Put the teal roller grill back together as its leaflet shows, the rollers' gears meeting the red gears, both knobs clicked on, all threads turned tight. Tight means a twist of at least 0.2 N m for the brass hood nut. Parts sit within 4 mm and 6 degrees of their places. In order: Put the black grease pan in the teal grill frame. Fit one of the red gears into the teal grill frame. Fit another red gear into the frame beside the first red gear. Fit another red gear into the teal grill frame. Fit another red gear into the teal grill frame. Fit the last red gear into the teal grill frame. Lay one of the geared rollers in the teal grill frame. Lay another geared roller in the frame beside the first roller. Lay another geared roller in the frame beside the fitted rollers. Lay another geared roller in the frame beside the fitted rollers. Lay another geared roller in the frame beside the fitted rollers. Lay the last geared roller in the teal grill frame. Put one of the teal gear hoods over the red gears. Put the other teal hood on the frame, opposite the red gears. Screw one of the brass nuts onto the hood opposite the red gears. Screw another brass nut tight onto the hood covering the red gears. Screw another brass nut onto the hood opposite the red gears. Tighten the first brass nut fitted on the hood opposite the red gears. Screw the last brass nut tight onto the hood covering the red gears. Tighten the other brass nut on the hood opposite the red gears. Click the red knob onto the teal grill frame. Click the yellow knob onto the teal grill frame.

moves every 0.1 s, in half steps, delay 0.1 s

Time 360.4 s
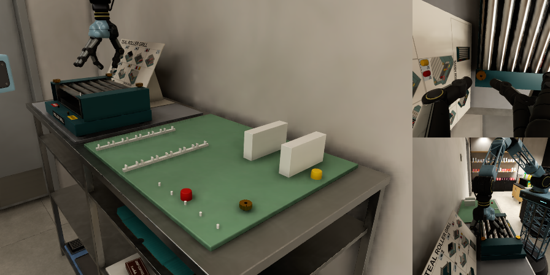C521 R395546597500600500423500436038t500468676i530625657m500529678r470619662e413416500

R501516498
R503526497
R503532497
R501530498
R500520500
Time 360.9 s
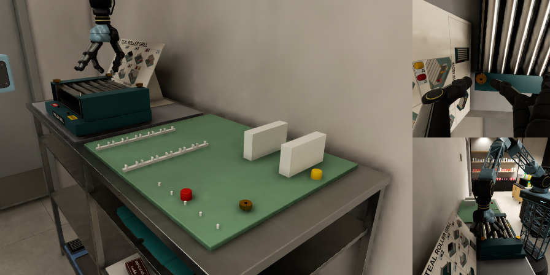C521 R396552597500600500423499436038t500468676i530625657m500529678r470619662e414419502

R500510500
hold
hold
hold
R500500497
R501502496
